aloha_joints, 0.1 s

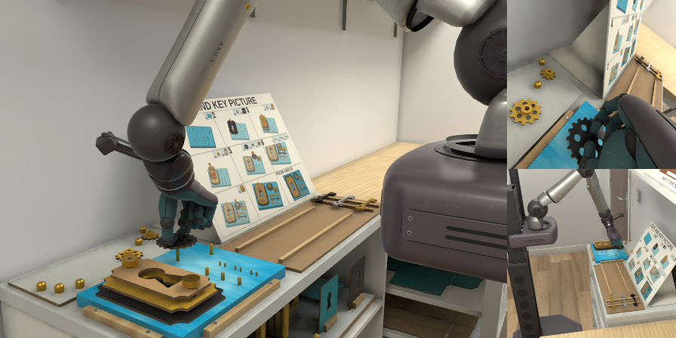R joints 2 54 23 104 98 -57 -20, 528 12 52, 13 2 -99, 20 -98 1, 4, tips 18 33 106, 19 59 108, 6 45 63, -10 43 56, -22 42 51. Torso joints 791. Base. Camera 7 582 346, 53 -82 -22, -84 -55 0
[0.041, 0.950, 0.401, 1.818, 1.719, -0.990, -0.349, 0.04, 0.018, 0.033, 0.106, 0.019, 0.059, 0.108, 0.006, 0.045, 0.063, -0.010, 0.043, 0.056, -0.022, 0.042, 0.051, 0.791, 0.000, 0.000, 0.000]

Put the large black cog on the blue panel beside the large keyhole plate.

[0.032, 0.975, 0.392, 1.805, 1.711, -0.993, -0.331, 0.01, 0.018, 0.036, 0.105, 0.020, 0.054, 0.105, 0.006, 0.045, 0.062, -0.010, 0.043, 0.055, -0.021, 0.041, 0.051, 0.791, 0.000, 0.000, -0.001]
